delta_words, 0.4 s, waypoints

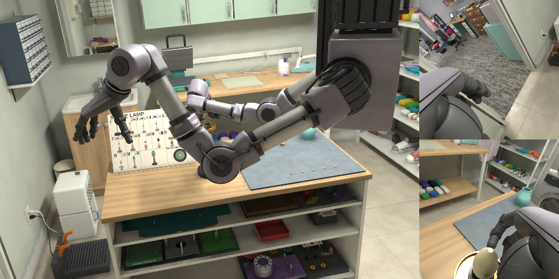R -60 619 1623, -26 93 26, 79 5 61, 23, tips 16 20 109, 23 73 109, 5 43 72, -11 41 63, -27 38 58. L -285 366 879, 0 100 0, 94 0 -34, 96, tips 15 12 123, 26 -105 124, 5 -106 125, -16 -106 122, -40 -102 103. Base. Camera 901, -3 41 91, 100 8 0

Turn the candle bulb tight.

R right 2 away 4 ccw 48t500500500i500500500m500501502r500500502l500500501 L right 0 tipaway 0 B500500500
